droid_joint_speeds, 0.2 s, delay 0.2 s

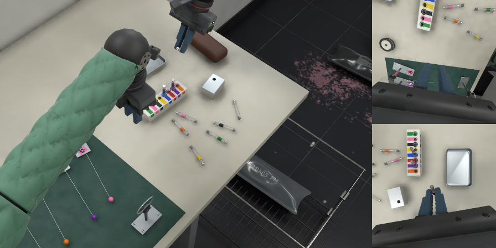R joints 107 40 -109 91 -59 66 -65, 858 -145 95, -3 40 -91, 96 28 9, 8. L joints 95 39 -84 109 96 -97 -14, 723 104 144, 1 0 -100, -100 -9 -1, 20. Torso joints 496. Camera 213 401 988, 41 -37 -83, -63 -78 4

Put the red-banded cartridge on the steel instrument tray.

[0.20, -0.50, -0.29, -0.17, -0.49, 0.28, 0.12, 0.96, 0.06, 0.29, 0.01, 0.17, 0.07, -0.03, -0.11, 0.82, -0.011]
